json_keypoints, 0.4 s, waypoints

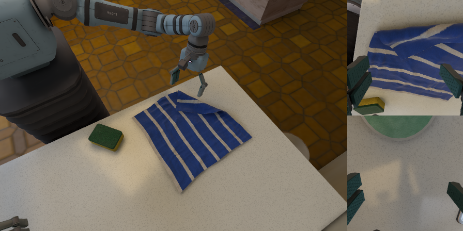R 552 -212 78, 0 0 -100, 0 -100 0, 120. L 386 469 79, 15 -28 -95, 92 39 3, 103. Camera 758 193 678, -43 25 -87, 52 85 -1
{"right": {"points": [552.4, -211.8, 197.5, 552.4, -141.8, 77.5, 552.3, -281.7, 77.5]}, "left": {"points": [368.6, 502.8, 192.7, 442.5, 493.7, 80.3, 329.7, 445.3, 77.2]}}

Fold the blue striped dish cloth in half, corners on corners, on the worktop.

{"right": {"points": [552.9, -211.8, 197.2, 552.8, -141.8, 77.2, 552.7, -281.8, 77.2]}, "left": {"points": [389.9, 495.6, 144.3, 426.3, 468.0, 29.4, 370.6, 446.2, 32.6]}}
